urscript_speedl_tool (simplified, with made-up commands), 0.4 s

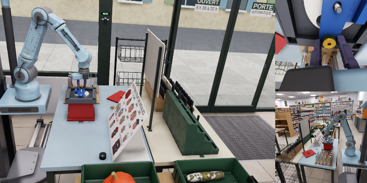R -289 644 1425, 1 100 0, -87 0 -49, 30. Base. Camera 1625, 4 42 91, 100 -9 0

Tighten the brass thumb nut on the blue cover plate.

speedl(in_tool([-0.020, 0.005, 0.000, 0.01, -0.01, -1.47]), a=5)
rq_move(147)
set_base([0.000, 0.000, 0.000])
